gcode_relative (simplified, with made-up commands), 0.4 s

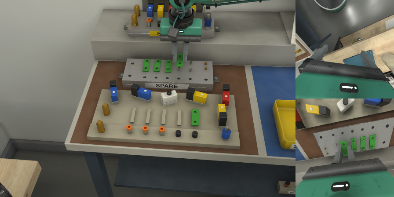R 656 -332 59, 0 1 -100, 82 57 0, 18. L 497 315 220, 0 0 -100, 0 100 0, 110. Base. Camera 226 255 636, 49 -50 -72, -75 -66 -5

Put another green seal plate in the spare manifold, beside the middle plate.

T1 G91 G1 X4.6 Y-5.6 Z-6.7 A0.0 B0.0 C0.0 S0.0
